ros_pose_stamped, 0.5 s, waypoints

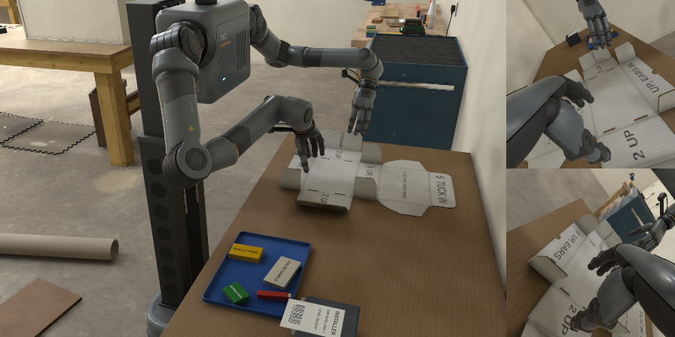R 355 24 124, 19 2 -98, -11 99 0, 81, tips 17 0 124, 28 97 125, 6 99 125, -17 99 121. L 429 338 128, -16 -10 -98, -20 98 -6, 78, tips 17 -1 124, 28 -93 124, 6 -99 124, -17 -100 121. Base. Camera 661 -1161 741, -34 82 -47, 93 37 -2
right_pose: {position: {x: 0.3546, y: 0.0235, z: 0.1245}, orientation: {x: -0.052, y: 0.994, z: 0.005, w: 0.096}}
right_gripper: {position: 0.0813}
right_thumb: {thumb_x: 0.0169, thumb_y: 0.0000, thumb_z: 0.1236}
right_index: {index_x: 0.0282, index_y: 0.0972, index_z: 0.1248}
right_middle: {middle_x: 0.0056, middle_y: 0.0985, middle_z: 0.1245}
right_ring: {ring_x: -0.0172, ring_y: 0.0986, ring_z: 0.1209}
left_pose: {position: {x: 0.4290, y: 0.3380, z: 0.1281}, orientation: {x: 0.099, y: -0.991, z: 0.040, w: 0.086}}
left_gripper: {position: 0.0782}
left_thumb: {thumb_x: 0.0169, thumb_y: -0.0011, thumb_z: 0.1236}
left_index: {index_x: 0.0278, index_y: -0.0929, index_z: 0.1245}
left_middle: {middle_x: 0.0056, middle_y: -0.0986, middle_z: 0.1244}
left_ring: {ring_x: -0.0173, ring_y: -0.0997, ring_z: 0.1214}
base: {forward: 0.0000, left: 0.0000, turn_left: 0.000}

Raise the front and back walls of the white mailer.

right_pose: {position: {x: 0.2923, y: 0.0560, z: 0.1139}, orientation: {x: -0.064, y: 0.968, z: -0.075, w: 0.230}}
right_gripper: {position: 0.0621}
right_thumb: {thumb_x: 0.0170, thumb_y: 0.0105, thumb_z: 0.1236}
right_index: {index_x: 0.0278, index_y: 0.0876, index_z: 0.1248}
right_middle: {middle_x: 0.0056, middle_y: 0.0888, middle_z: 0.1245}
right_ring: {ring_x: -0.0168, ring_y: 0.0889, ring_z: 0.1209}
left_pose: {position: {x: 0.4842, y: 0.3140, z: 0.1204}, orientation: {x: 0.067, y: -0.976, z: 0.002, w: 0.207}}
left_gripper: {position: 0.0581}
left_thumb: {thumb_x: 0.0169, thumb_y: -0.0113, thumb_z: 0.1235}
left_index: {index_x: 0.0262, index_y: -0.0811, index_z: 0.1244}
left_middle: {middle_x: 0.0056, middle_y: -0.0889, middle_z: 0.1244}
left_ring: {ring_x: -0.0170, ring_y: -0.0919, ring_z: 0.1213}
